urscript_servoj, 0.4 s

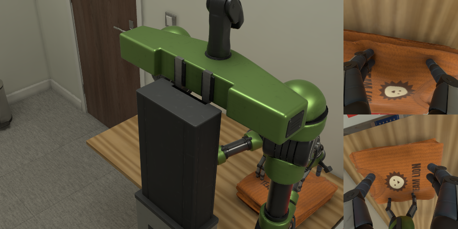R joints -18 -3 122 -16 -81 -157, 472 -128 967, 0 0 -100, -99 14 0, 110, tips 0 -64 145, 12 63 147, -12 63 147. L joints -22 2 98 -16 -63 -155, 516 70 863, 0 0 -100, 100 0 0, 109, tips 0 64 146, 12 -63 147, -12 -63 146. Torso joints 695. Base. Camera -716 -625 2109, 56 60 -58, 73 -68 0
servoj([-0.3097, -0.0569, 2.1239, -0.2828, -1.4218, -2.7437]) # right
rq_move(33) # right
set_thumb([0.000, -0.064, 0.145]) # right
set_index([0.012, 0.063, 0.147]) # right
set_middle([-0.012, 0.063, 0.147]) # right
servoj([-0.3913, 0.0312, 1.7160, -0.2749, -1.1004, -2.7102]) # left
rq_move(34) # left
set_thumb([0.000, 0.064, 0.146]) # left
set_index([0.012, -0.063, 0.147]) # left
set_middle([-0.012, -0.063, 0.146]) # left
set_torso([0.695])
set_base([0.000, 0.000, 0.0000])

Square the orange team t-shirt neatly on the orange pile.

servoj([-0.3101, -0.0556, 2.1232, -0.2831, -1.4228, -2.7436]) # right
rq_move(32) # right
set_thumb([0.000, -0.064, 0.146]) # right
servoj([-0.3725, 0.0223, 1.7212, -0.2640, -1.0915, -2.7279]) # left
rq_move(32) # left
set_base([0.000, 0.000, 0.0004])
